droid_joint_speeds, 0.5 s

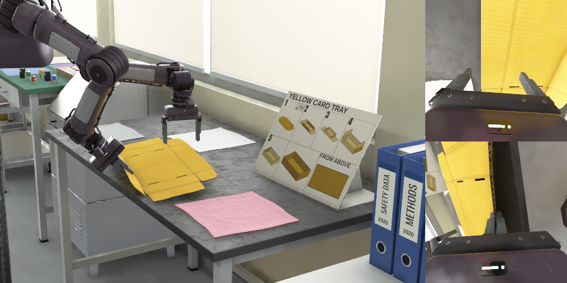R joints 64 24 -147 105 37 -67 8, 366 -83 828, 69 12 -71, -70 -12 -70, 2. L joints 34 -1 -8 54 -70 -86 -2, 558 112 880, 0 0 -100, -98 -18 0, 109. Torso joints 859. Base. Camera 342 -2146 1523, 14 95 -28, 99 -14 0

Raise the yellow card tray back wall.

[0.00, 0.00, 0.00, 0.00, 0.00, 0.00, 0.00, 1.00, -0.02, 0.10, -0.27, -0.08, 0.26, 0.26, -0.12, 0.01, 0.000, 0.000, 0.000, 0.000]
